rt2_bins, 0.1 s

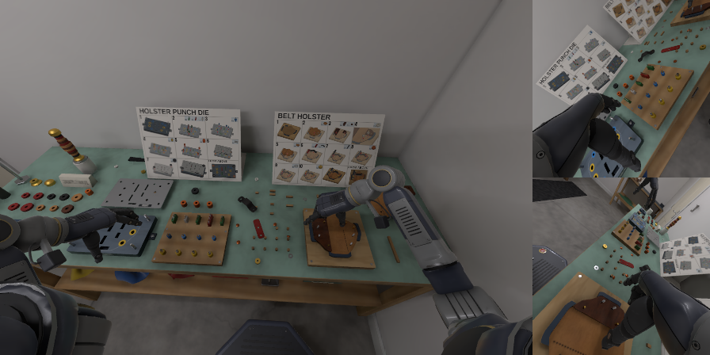R 442 -167 85, 0 0 -100, 0 100 0, 72, tips 15 -12 123, 16 106 124, 6 43 74, -10 40 66, -21 39 59. L 326 417 153, 0 0 -100, -91 41 0, 96, tips 15 12 123, 21 -106 124, 4 -106 125, -13 -107 122, -28 -104 102. Base. Head 3 48. Camera 111 5 666, 67 3 -74, 5 -100 0

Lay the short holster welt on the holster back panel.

0 127 128 129 128 127 128 64 128 128 128 128 128 128 128 128 128 128 128 128 128 128 128 127 128 128 128 127 128 0 128 128 128 128 128 128 128 128 128 128 128 128 128 128 128 136 127 128 128 128
